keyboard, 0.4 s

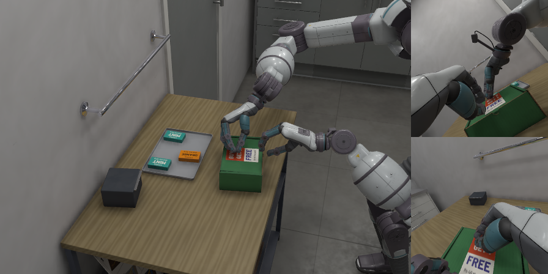R 82 1017 1338, -2 75 -66, -100 0 4, 0, tips 21 49 153, 30 64 154, 6 63 153. L 193 998 1306, -71 69 13, 67 73 -13, 16, tips 22 -39 153, 30 -76 154, 6 -76 154. Base. Camera 1128, -1 59 81, 100 2 0

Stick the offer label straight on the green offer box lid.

R> d9 r5 s1 L> a5 r27 s54 k1 e7 l3
